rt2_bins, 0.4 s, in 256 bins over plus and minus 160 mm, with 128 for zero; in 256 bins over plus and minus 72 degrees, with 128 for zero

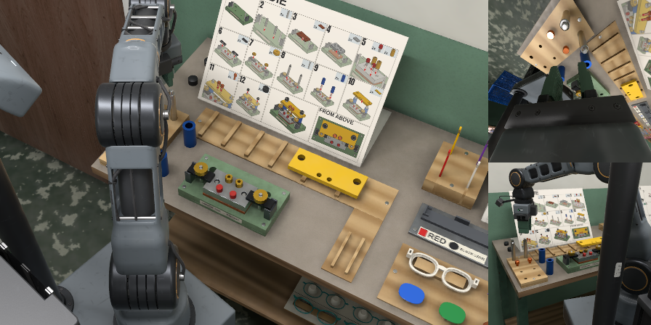R 383 305 165, -1 0 -100, 94 -33 -1, 29. Base. Camera -248 -487 1152, 47 41 -78, 67 -74 1

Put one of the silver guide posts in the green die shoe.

0 140 163 110 127 128 131 176 128 128 128
